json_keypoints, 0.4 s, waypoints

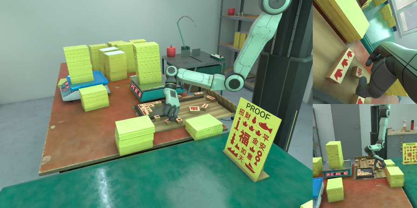R 500 -250 826, 40 -11 -91, 27 96 1, 22, tips 22 27 129, 22 85 131, 8 53 90, -13 49 80. Base. Camera 1111 614 1439, -48 -76 -44, -83 55 -4
{"arm": {"points": [452.6, -237.2, 935.8, 494.5, -270.4, 826.4, 506.0, -229.7, 826.6], "thumb": [22.4, 27.5, 128.6], "index": [22.3, 85.1, 130.7], "middle": [8.1, 52.7, 89.5], "ring": [-13.4, 48.6, 79.7]}, "base": [0.0, 0.0, 0.000]}

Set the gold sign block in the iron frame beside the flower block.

{"arm": {"points": [453.9, -237.2, 909.9, 495.1, -271.0, 800.4, 506.6, -230.2, 800.3], "thumb": [22.5, 27.6, 128.7], "index": [22.1, 85.1, 130.6], "middle": [8.1, 52.7, 89.0], "ring": [-13.5, 48.6, 79.8]}}
